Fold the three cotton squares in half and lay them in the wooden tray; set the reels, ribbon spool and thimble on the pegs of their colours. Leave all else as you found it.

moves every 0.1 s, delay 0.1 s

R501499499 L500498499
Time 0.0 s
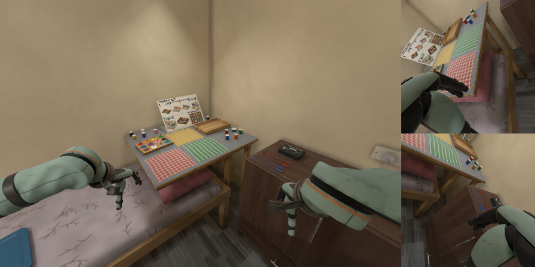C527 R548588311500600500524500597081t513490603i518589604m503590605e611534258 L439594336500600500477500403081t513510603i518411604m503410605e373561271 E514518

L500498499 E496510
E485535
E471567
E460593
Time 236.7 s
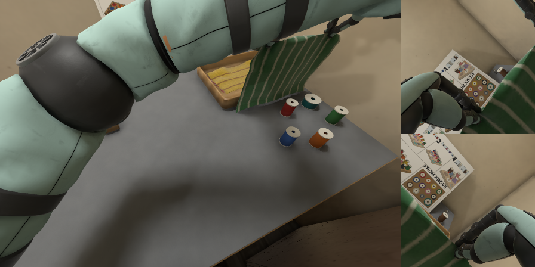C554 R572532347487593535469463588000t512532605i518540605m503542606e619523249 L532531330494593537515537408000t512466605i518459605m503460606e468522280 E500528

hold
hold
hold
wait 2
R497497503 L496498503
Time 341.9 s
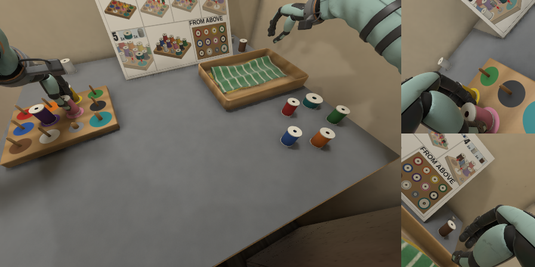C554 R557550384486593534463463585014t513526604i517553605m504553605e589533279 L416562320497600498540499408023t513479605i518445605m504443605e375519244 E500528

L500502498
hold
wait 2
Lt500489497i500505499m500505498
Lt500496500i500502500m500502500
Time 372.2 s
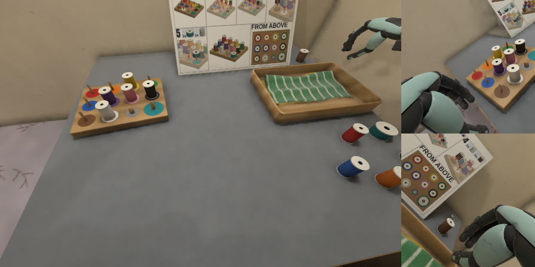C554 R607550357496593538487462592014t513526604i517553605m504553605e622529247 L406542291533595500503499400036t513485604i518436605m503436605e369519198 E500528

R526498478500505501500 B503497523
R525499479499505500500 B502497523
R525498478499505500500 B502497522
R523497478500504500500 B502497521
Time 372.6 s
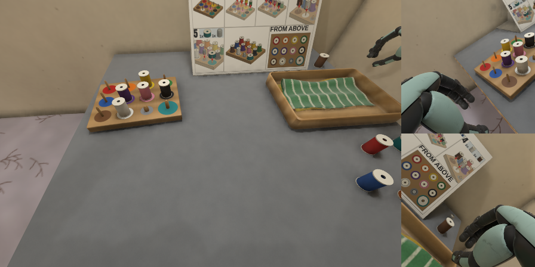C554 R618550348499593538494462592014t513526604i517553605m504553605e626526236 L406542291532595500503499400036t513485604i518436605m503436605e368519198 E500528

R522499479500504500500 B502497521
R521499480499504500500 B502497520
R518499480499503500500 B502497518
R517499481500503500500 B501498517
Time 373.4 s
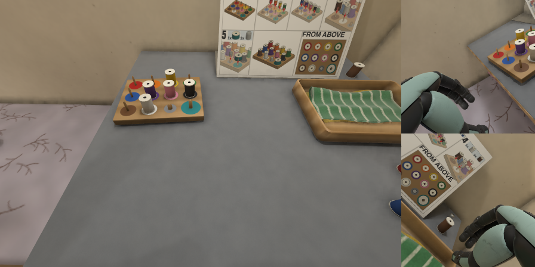C554 R635550332503593538504462592014t513526604i517553605m504553605e627518220 L406542291532595500503499400036t513485604i518436605m503436605e368519199 E500528

R510499488 B501498510
R508499490500501500500 B501499508
R506498492500502500500 B501499506
R504498494 B501499505
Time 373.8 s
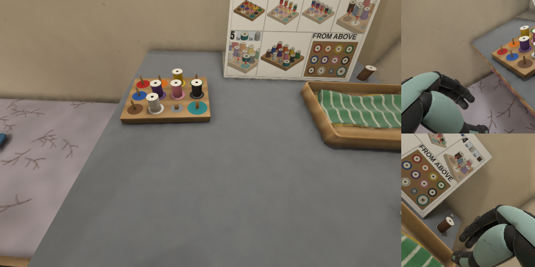C554 R639551327504593538507462592014t513526604i517553605m504553605e627516216 L406542291532595500503499400036t513485604i518436605m503436605e368519200 E500528

R503498496
B500500501
R500498498
hold
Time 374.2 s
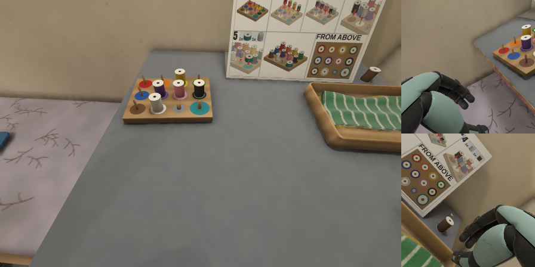C554 R640550326504593538508462592014t513526604i517553605m504553605e627516215 L406542291532595500503499400036t513485604i518436605m503436605e368519200 E500528

hold
hold
R500498501499503502500t500494500i500506500m500506500
R499498503498506504500t500489500i500511500m500512500
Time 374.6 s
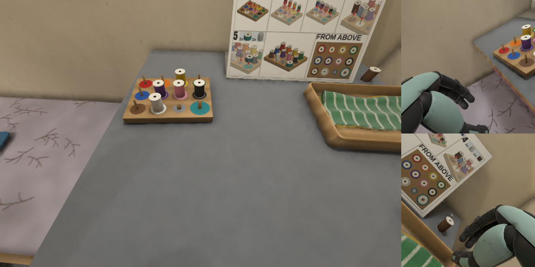C554 R640550326503593537510463592016t513525604i517554605m504554605e627516216 L406542291532595500503499400036t513485604i518436605m503436605e368519200 E500528

R499499507497509506500t500486500i500514500m500514500
R500499511497511508500
R500499514497512508500
R499500516497512508500
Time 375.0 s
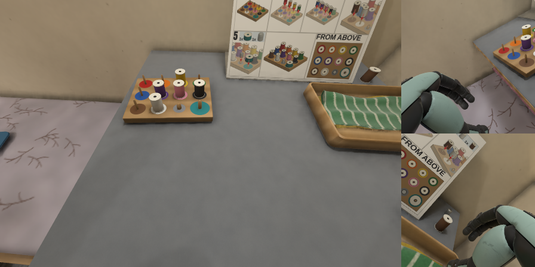C554 R640551330499595533525469592042t513512604i517567605m504567605e628518220 L406542291532595500503499400036t513485604i518436605m503436605e368519200 E500528

R499500518496512508500
R500501519496512508500
R500501521497512508500
R500501523497512508500
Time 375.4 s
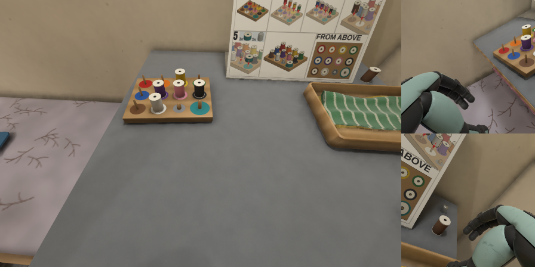C554 R640552340491596527548480586044t513511604i517568605m504568605e627526234 L406542291532595500503499400036t513485604i518436605m503436605e368519200 E500528

R500502525497512508500
R500503526497513507500
R500504526497513507500
R499506526497512507500
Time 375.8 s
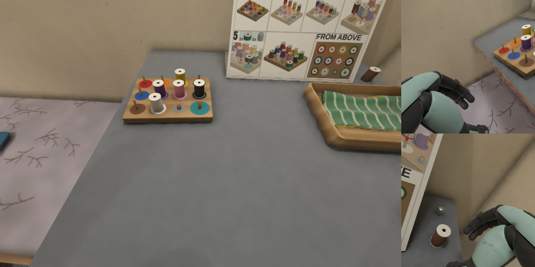C554 R640554351483596524565492576044t513511604i517568605m504568605e620531251 L406542291532595500503499400036t513485604i518436605m503436605e368519199 E500528

R499510526499510506500
R500512524501508505500
R500511519501506503500
R500510514501504502500
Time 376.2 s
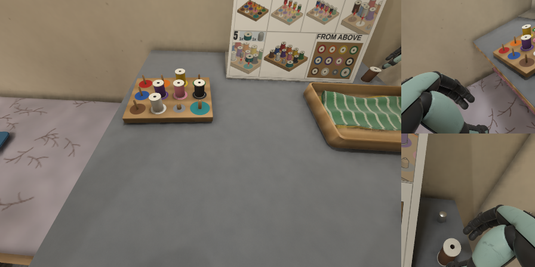C554 R640559362477594525574500567044t513511604i517568605m504568605e609533265 L406542291532595500503499400036t513485604i518436605m503436605e369519199 E500528

R500510507
R500511501500501499500
R500511498
R499510498
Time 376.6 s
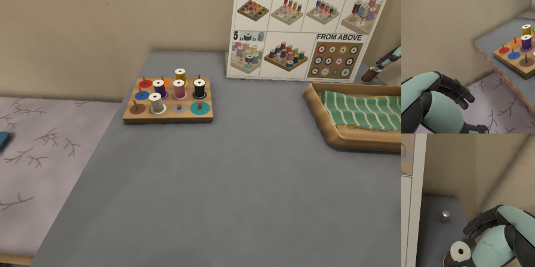C554 R640565364478594525576501565044t513511604i517568605m504568605e606535269 L406542291532595500503499400036t513485604i518436605m503436605e369519199 E500528

R499509498501500500500
R499506497
R499503497
hold
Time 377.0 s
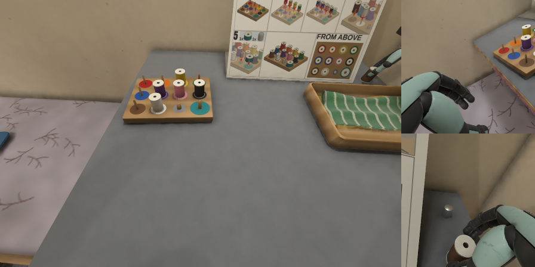C554 R640569364478594526576500565044t513511604i517568605m504568605e607537267 L406542291532595500503499400036t513485604i518436605m503436605e369519199 E500528

R499498498
hold
Rt500503500i500497500m500497500
Rt500506500i500495500m500495500
hold
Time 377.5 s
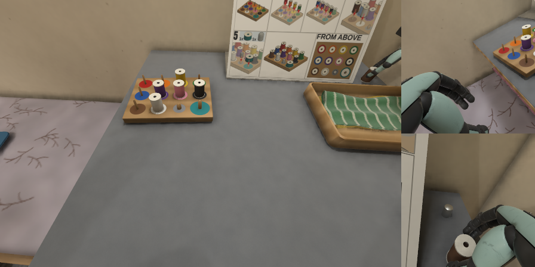C554 R640569364478594526576500565040t513513604i517565605m504565605e607537267 L406542291532595500503499400036t513485604i518436605m503436605e369519199 E500528

Rt500505500i500495500m500495500
Rt500504500i500495500m500495500
Rm500495500
Rt500503500i500496500m500495500
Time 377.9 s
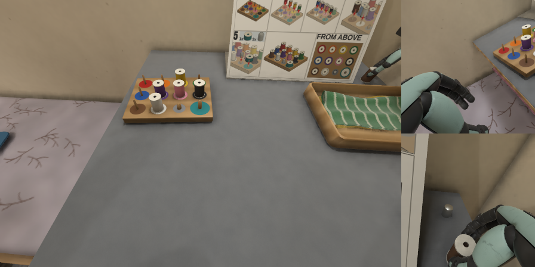C554 R640569364478594526576500565029t513518604i517560605m504560605e607537267 L406542291532595500503499400036t513485604i518436605m503436605e369519199 E500528

Rt500504500i500496500m500495500
Rt500499500i500496500m499500500
Ri500498500m500501500
Rt500506499i500498499m500498499
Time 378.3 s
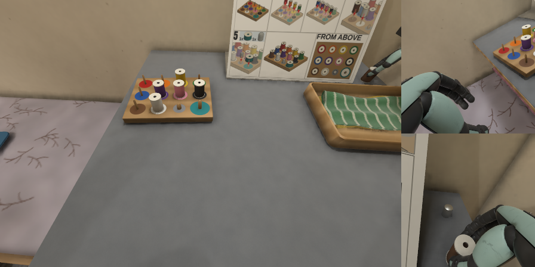C554 R640569364478594526576500565027t513518605i517557605m503558605e607537267 L406542291532595500503499400036t513485604i518436605m503436605e369519199 E500528

Rt501512498i500496499m500496499
Rt500509498i500497499
Rt500506498m500497499
Rt500507499i500496499
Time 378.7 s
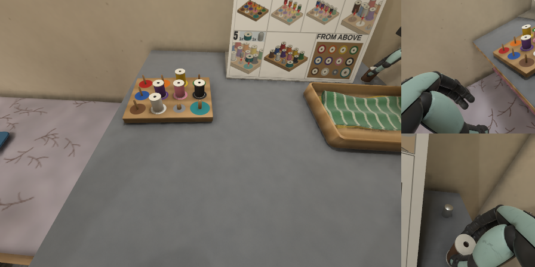C554 R640569364478594526576500565024t513520604i518557605m503557605e607537267 L406542291532595500503499400036t513485604i518436605m503436605e369519199 E500528

Rt500509499i500495499m500496499
hold
R499497498t500509498i500494499
R499488497
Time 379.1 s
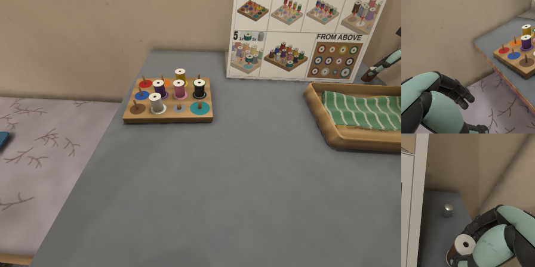C554 R640568364478594526576500565024t513520605i518556605m503557605e607537267 L406542291532595500503499400036t513485604i518436605m503436605e369519199 E500528

R499477495
R496468486500499499500
R493464478500498499500e520486477
R490471470500496499500
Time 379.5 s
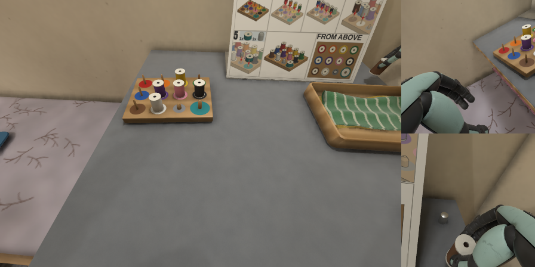C554 R639558361478594526575499566024t513520604i518556605m503557605e610534265 L406542291532595500503499400036t513485604i518436605m503436605e369519199 E500528

R485481466500495500500t501511497i499494498m501495498
R478489465500494500500t501513497i499493498
R472493464499493500500i499492498m501494498
R468495465499493501500
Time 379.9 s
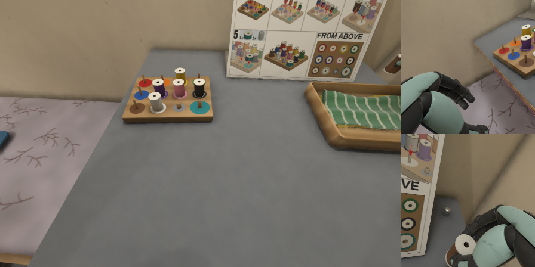C554 R629550345478594525569497572023t513520604i517556605m504557605e623527243 L406541291532595500503499400036t513485604i518436605m503436605e368519199 E500528

R465496467499492501500t501513497
R463497471499492501500
R463498474499493501500
R463498477499493501500
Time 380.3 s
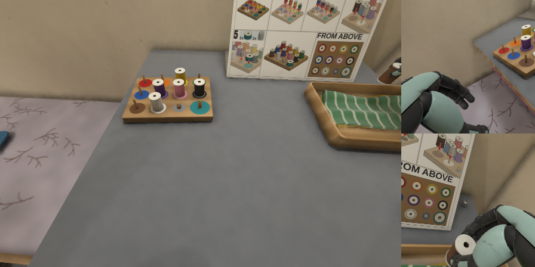C554 R613549332476594522561497579023t513520604i517556605m504557605e627523231 L406541291532595500503499400036t513485604i518436605m503436605e369519200 E500528

R462498479499492501500
R461498481499492501500
R460498482499493501500
R459498483499493501500
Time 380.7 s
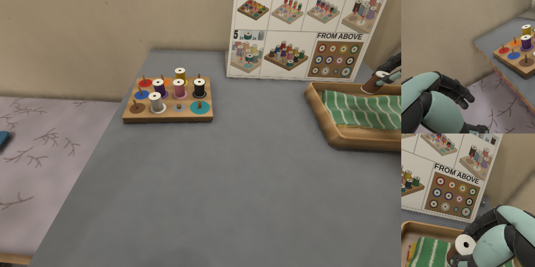C554 R596549324473594519552498585023t513520604i517556605m504557605e627521228 L406541291532595500503499400036t513485604i518436605m503436605e369519200 E500528

R458498484500492501500
R457499485500492501500
R456499486499493501500
R455498487499493501500e496504520
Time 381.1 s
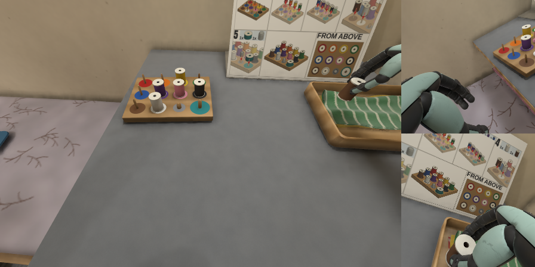C554 R577549318471594516543498590023t513520604i517556605m504557605e626521231 L406541291532595500503499400036t513485604i518436605m503436605e369519200 E500528

R456498488500493500500e494504523
R456498489500493500500e492504526
R456499491500493501500
R457499493500493501500
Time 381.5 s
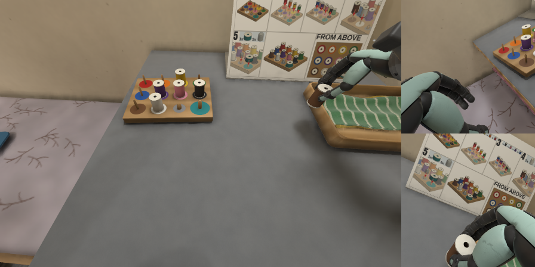C554 R558549313469594513533498594023t513520604i517556605m504557605e623523242 L406542291532595500503499400036t513485604i518436605m503436605e369519200 E500528

R457498493500493500500
R457498493500493500500
R457498494500494501500
R457498495500494501500
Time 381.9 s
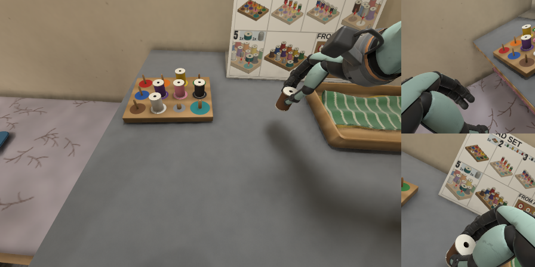C554 R538549311468594509523498597023t513520604i517556605m504557605e615524256 L406542291532595500503499400036t513485604i518436605m503436605e369519200 E500528

R457498495500494500500
R457499495500494500500
R456498495500494501500
R456498496500494501500
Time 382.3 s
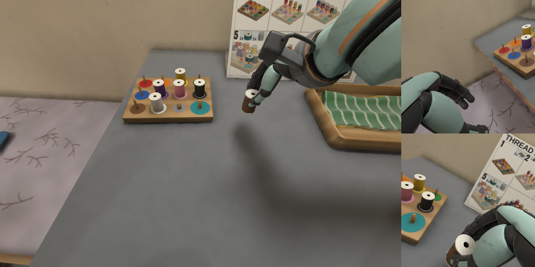C554 R519549309468595506515499599023t513520604i517556605m504557605e602523270 L406542291532595500503499400036t513485604i518436605m503436605e369519199 E500528

R457499496500494501500
R457499497501495501500
R457498498501495501500
R457497498500494501500
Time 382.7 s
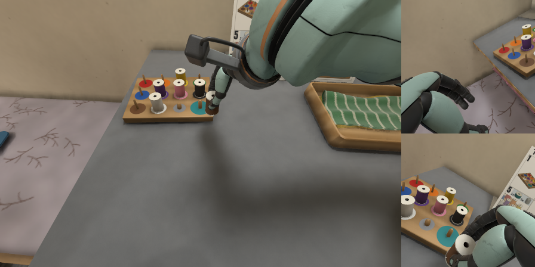C554 R499549308467594503506499600023t513520604i517556605m504557605e586522279 L406542291532595500503499400036t513485604i518436605m503436605e369519199 E500528

R457498499500494501500
R458498501501494501500
R458499502501494501500
R457499505500495501500
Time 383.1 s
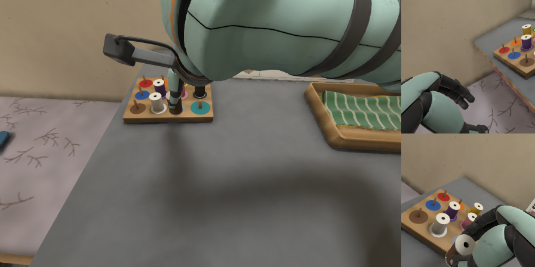C554 R480549308467595500497499600023t513520604i517556605m504557605e568522284 L407542291532595500503499400036t513485604i518436605m503436605e369519199 E500528

R456499509500496501500e457510506
R458499514501496501500e459513504
R463500518501496501500
R474503520
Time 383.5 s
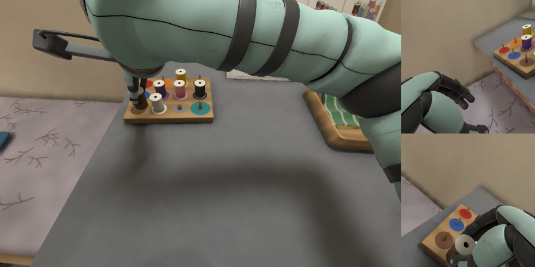C554 R461550314468595497491500600023t513520604i517556605m504557605e550526286 L407542291532595500503499400036t513485604i518436605m503436605e369519200 E500528

R485505521501499501500
R493506519
R497506515
R500503508
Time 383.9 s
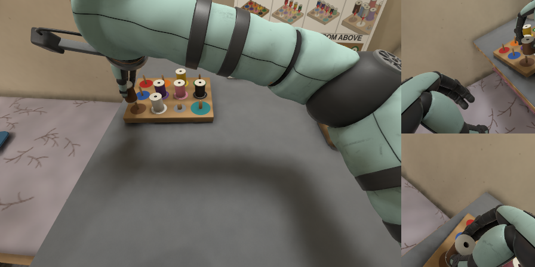C554 R455553322468595497490499599023t513520604i517556605m504557605e544529286 L407542291532595500503499400036t513485604i518436605m503436605e369519199 E500528

Rt500511497i500494498m500496499
R502498500t500509498i500495498
hold
Ri500495499
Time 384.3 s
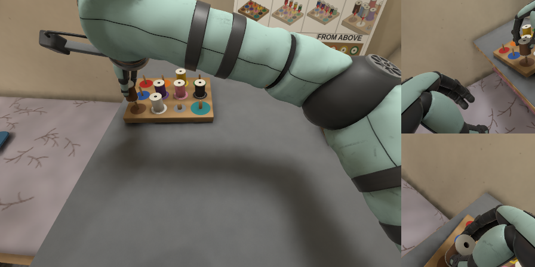C554 R455554323467594498490499599024t513520604i518556605m504557605e544530286 L407542291533595500503499400036t513485604i518436605m503436605e369519199 E500528

hold
R502498499
R503498499
hold
